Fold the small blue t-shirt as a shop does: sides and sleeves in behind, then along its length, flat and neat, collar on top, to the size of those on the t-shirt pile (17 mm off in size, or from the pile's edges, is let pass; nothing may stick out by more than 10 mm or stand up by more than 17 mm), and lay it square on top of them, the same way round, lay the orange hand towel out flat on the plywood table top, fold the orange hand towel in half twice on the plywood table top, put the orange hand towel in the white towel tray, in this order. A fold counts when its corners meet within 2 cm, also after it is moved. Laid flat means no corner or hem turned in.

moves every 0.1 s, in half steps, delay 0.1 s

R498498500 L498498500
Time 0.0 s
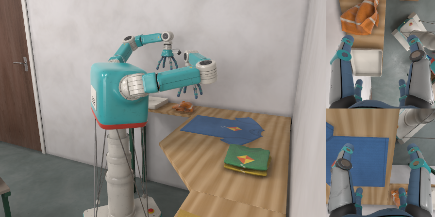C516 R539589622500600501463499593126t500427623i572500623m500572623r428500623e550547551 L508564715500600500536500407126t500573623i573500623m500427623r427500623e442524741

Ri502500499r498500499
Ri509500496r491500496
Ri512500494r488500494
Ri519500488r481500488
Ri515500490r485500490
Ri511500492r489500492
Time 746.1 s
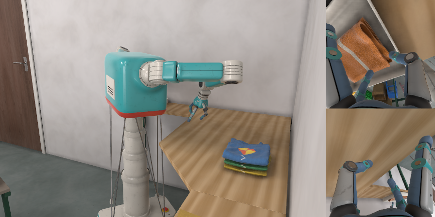C516 R549619616482593533422466552048t500469623i590500614m500531623r404500609e574544532 L488624746494600504596507474049t500531623i596500608m500469623r404500608e424543752

L502496504500534498500t500502500m500499500
L502496504500536498500
L500496504500534500500m500498500
L500496504500534500500t500501500
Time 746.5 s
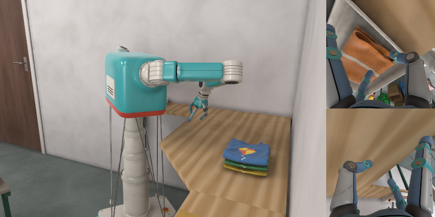C516 R549619616482593533422466552048t500469623i590500614m500531623r404500609e574544532 L489624747496600505586506450052t500533623i596500608m500468623r404500608e424542751

L502498504500534500500t500501500m500498500
L502498504502534502500
L502498506502534504500t500502500m500498500
L500498506502534504500
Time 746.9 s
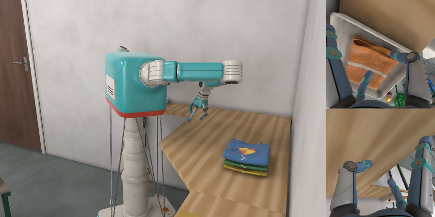C516 R549619616482593533422466552048t500469623i590500614m500531623r404500609e574544532 L489624748497600507570507429055t500534623i596500608m500466623r404500608e424542751

L500498506504534504500
L502498506504534504500
L502498508504534506500t500501500m500498500
L500498508506534506500
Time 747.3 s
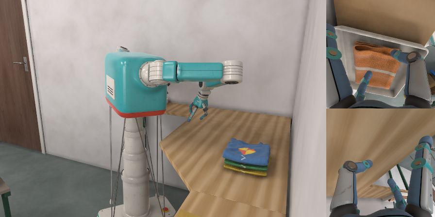C516 R549619616482593533422466552048t500469623i590500614m500531623r404500609e574544532 L489624749496599510549511414058t500536623i596500608m500465623r404500608e425543752

L502498508506534506500t500502500
L502498508506534506500
L501498510508534506500t500502500m500498500
L501498510508534506500
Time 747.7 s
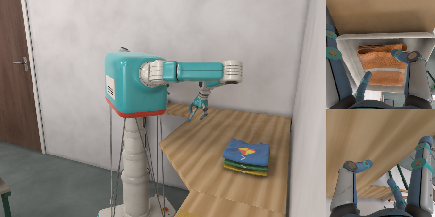C516 R549619616482593533422466552048t500469623i590500614m500531623r404500609e574544532 L490624752494599516522517404061t500537623i596500608m500463623r404500608e426544752

L502498508506532506500
L500500508506528506500
L500500506504520504500
L500498502502510502500
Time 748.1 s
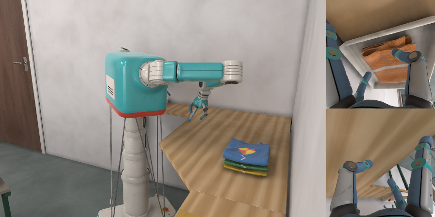C516 R549619616482593533422466552048t500469623i590500614m500531623r404500609e574544532 L490624754494597522501522402063t500538623i596500608m500462623r404500608e426545752

hold
hold
L498500500500502500500t500502500m500498500
L498504500498506500500t500504500m500496500
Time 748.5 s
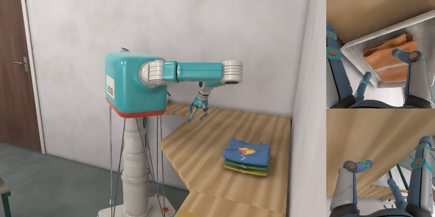C516 R549619616482593533422466552048t500469623i590500614m500531623r404500609e574544532 L490624754494597523496522403063t500538623i596500608m500461623r404500608e426545752

L500508500496508498500t500505500m500495500
L500512500496510498500
L500514498498510498500t500505500m500495500
L500514498498508498500
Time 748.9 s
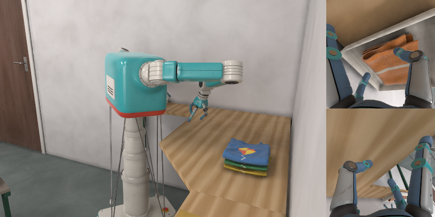C516 R549619616482593533422466552048t500469623i590500614m500531623r404500609e574544532 L491626754496598521491521403072t500543623i596500608m500457623r404500608e426545752

L500514500498506500500t500506500m500494500
L500516500
Re502500500 L500518500e508506502
L498518500
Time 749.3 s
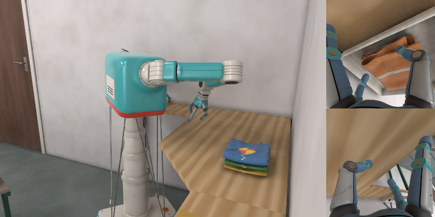C516 R549619616482593533422466552048t500469623i590500614m500531623r404500609e574544532 L491630754498598520486519403083t500549623i596500608m500452624r404500608e426547752

L498514500
L498510500
hold
L500500498
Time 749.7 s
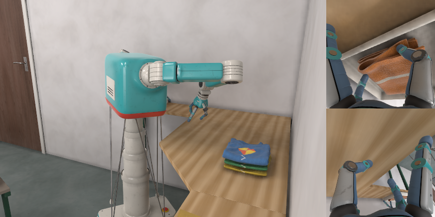C516 R549619616482593533422466552048t500469623i590500614m500531623r404500609e574544532 L491634754497598520487519403085t500549623i596500608m500451623r404500608e428549753

L500498498
hold
hold
L498500500494500500500
L498502500490500499500m500499500
